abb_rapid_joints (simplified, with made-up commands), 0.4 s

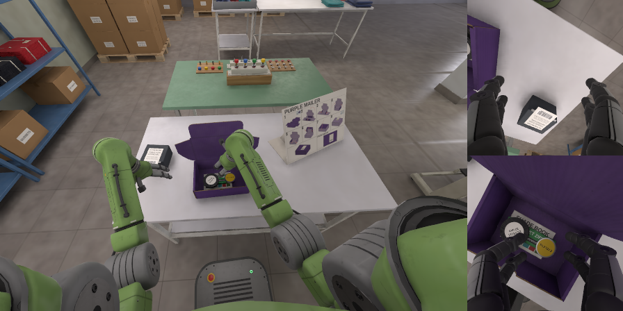R joints -18 -27 89 42 35 -103 111, 527 -33 119, 28 15 -95, 49 -87 1, 64, tips 18 -40 147, 18 40 147, -18 40 147, -18 -41 147. L joints 15 -29 83 61 53 -134 -33, 478 289 146, 17 -1 -99, -35 93 -7, 126, tips 18 74 147, 18 -74 147, -18 -74 147, -18 74 147. Torso joints 709. Base. Head -7 53. Camera 106 -8 767, 60 -7 -80, -12 -99 0
T_ROB_R: MoveAbsJ [-18.5,-26.8,89.2,41.5,35.4,-103.0,111.3], v10, fine, tool0;
T_ROB_R: g_MoveTo 64.0;
T_ROB_R: Set_thumb [18.4,-39.7,147.1];
T_ROB_R: Set_index [18.4,40.3,146.7];
T_ROB_R: Set_middle [-18.4,40.0,146.8];
T_ROB_R: Set_ring [-18.4,-40.6,147.0];
T_ROB_L: MoveAbsJ [14.9,-29.1,83.0,61.1,53.3,-134.3,-33.1], v10, fine, tool0;
T_ROB_L: g_MoveTo 126.1;
T_ROB_L: Set_thumb [18.0,73.7,146.5];
T_ROB_L: Set_index [18.4,-74.1,146.7];
T_ROB_L: Set_middle [-18.4,-74.0,146.7];
T_ROB_L: Set_ring [-18.4,73.7,146.9];
Set_torso [708.9];
Set_base [0.0,0.0,0.0];
Set_head [-7.1,53.1];

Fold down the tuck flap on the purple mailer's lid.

T_ROB_R: MoveAbsJ [-16.8,-27.5,91.2,41.6,38.3,-105.3,110.1], v40, fine, tool0;
T_ROB_R: g_MoveTo 62.9;
T_ROB_R: Set_thumb [18.4,-38.7,147.1];
T_ROB_R: Set_index [18.4,39.9,146.6];
T_ROB_R: Set_middle [-18.4,39.8,146.8];
T_ROB_R: Set_ring [-18.4,-39.7,147.0];
T_ROB_L: MoveAbsJ [15.0,-27.3,84.8,56.7,55.8,-136.2,-29.7], v50, fine, tool0;
T_ROB_L: g_MoveTo 126.0;
T_ROB_L: Set_thumb [18.1,72.7,146.5];
T_ROB_L: Set_index [18.4,-73.4,146.6];
T_ROB_L: Set_middle [-18.4,-73.5,146.7];
T_ROB_L: Set_ring [-18.4,73.6,146.9];
